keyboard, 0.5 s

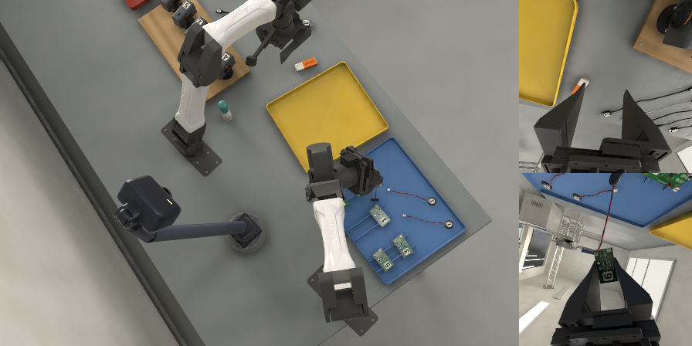R 87 1686 488, 75 49 43, -65 45 62, 29. L -169 1735 869, -1 100 3, -69 -3 72, 65. Camera 1834, -11 95 29, 99 12 0

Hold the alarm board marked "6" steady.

R> a22 r5 w59 k23 q24 l24 x10 L> d50 r46 s61 q15 l8 x31
